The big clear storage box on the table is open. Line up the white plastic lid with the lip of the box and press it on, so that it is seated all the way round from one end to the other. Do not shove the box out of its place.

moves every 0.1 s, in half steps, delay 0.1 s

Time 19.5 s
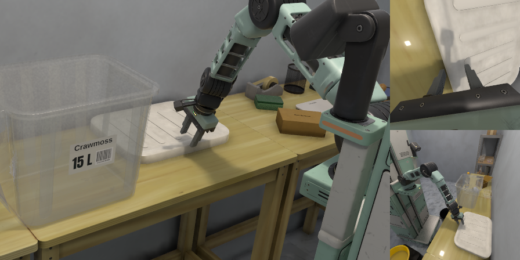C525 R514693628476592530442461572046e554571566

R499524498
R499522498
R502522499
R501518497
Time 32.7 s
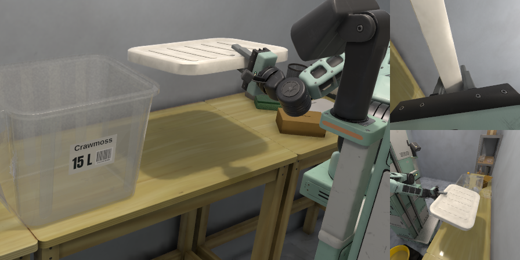C525 R534610604438483577511401487028e637567567

R408440440
R402464425505496502500
R402482419
R405492416
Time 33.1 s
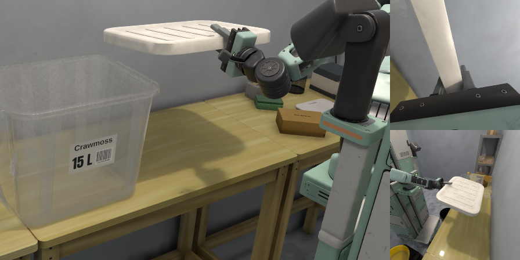C525 R518598595438482577511402486028e620560569

R404496414503496503500
R404498414504494505500
R404498414
R407498415
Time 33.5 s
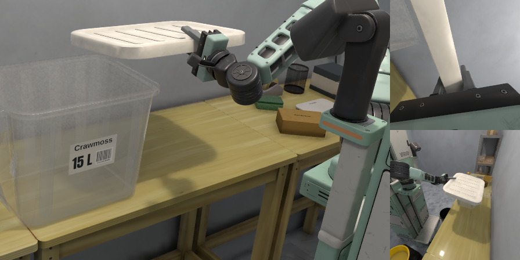C525 R499598579437481576512402486028e596563574

R406496413
R404496412503496503500
R404496414
R407496415
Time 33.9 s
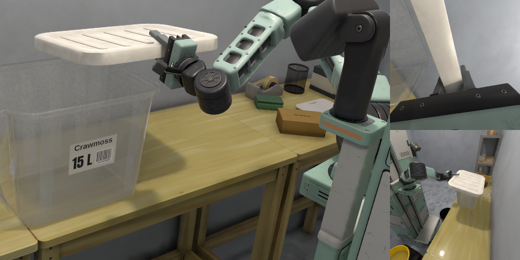C525 R481598564437481575512402486028e571568572

R410498418
R417502424
R425506436
R436512449503496503500
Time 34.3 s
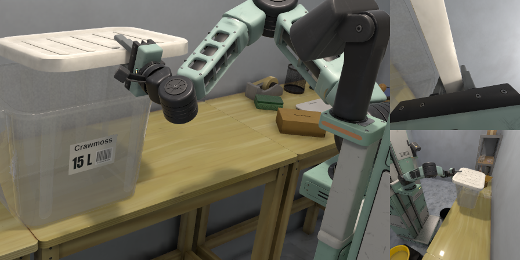C525 R463599549436481575513402486028e549573563

R447516460
R462516471
R473512478
R485506488
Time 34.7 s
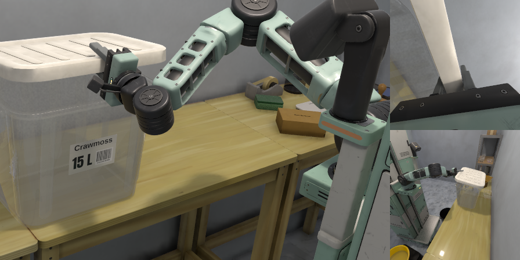C525 R452603541435480574513402486028e538577557

hold
hold
hold
R504496499503502503500
hold
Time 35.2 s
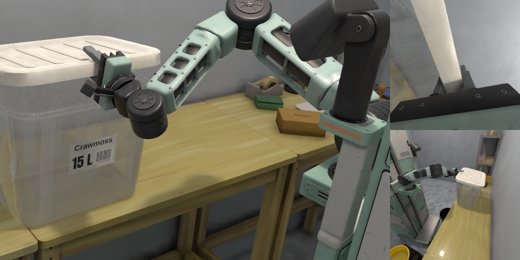C525 R450604539435481574513402486028e536578556

R504500499503502501500
R504504499503502501500
R504506500503502501500
R504506499503502501500
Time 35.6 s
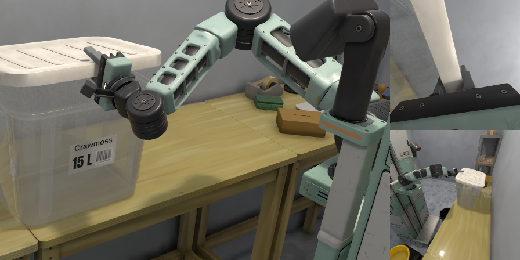C525 R451605540436481575512402486028e536579556

hold
hold
R502496499
hold
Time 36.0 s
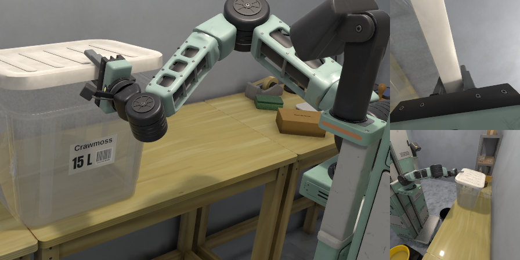C525 R451606540437482575511402486028e536580556

hold
hold
R500498496
R499502496501498502500
R499506496
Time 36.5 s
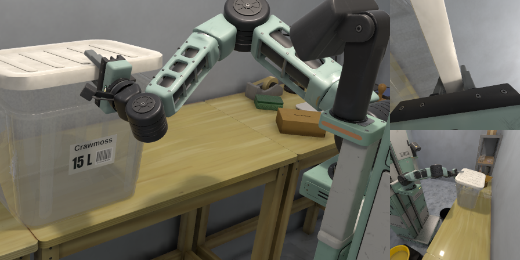C525 R451606540437482575511402486028e536580556

R501506497
R501502497
R501498497
hold
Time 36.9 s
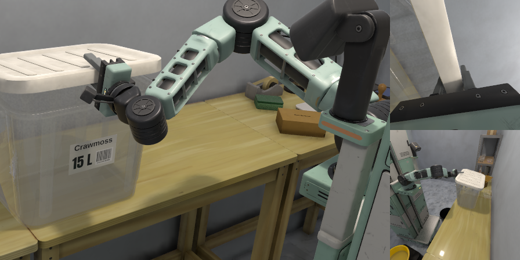C525 R451608540436483575511401487028e535581556

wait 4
R504494499
hold
hold
hold
R501502497
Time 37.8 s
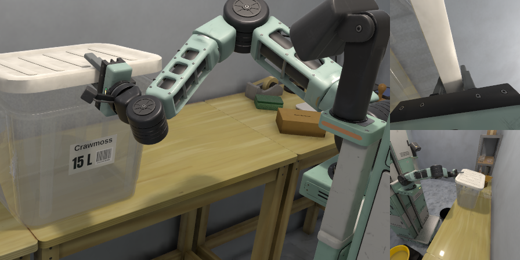C525 R451608540436483575511401487028e536581556

R501506497
R500512496506500504500
R500510496
R500510496
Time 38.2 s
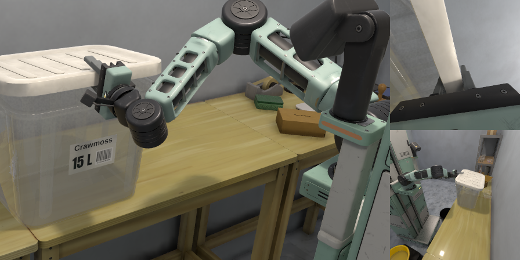C525 R451610540436481575512402486028e535582556

R502504495
R506502493
R507498491
R507496491
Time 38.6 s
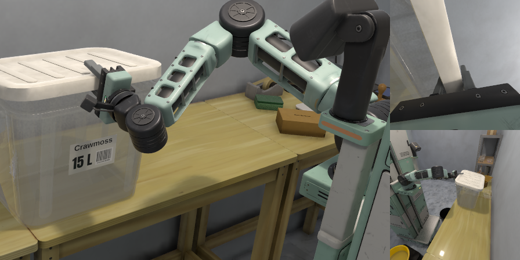C525 R451612539436481575512402486028e534583555

R507494491
hold
hold
hold
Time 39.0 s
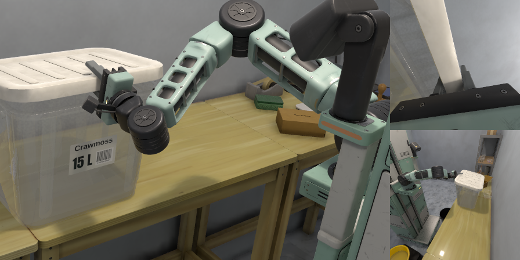C525 R452612538436481574512402486028e534583555

R502498495
R502502495500500500516
hold
hold
hold
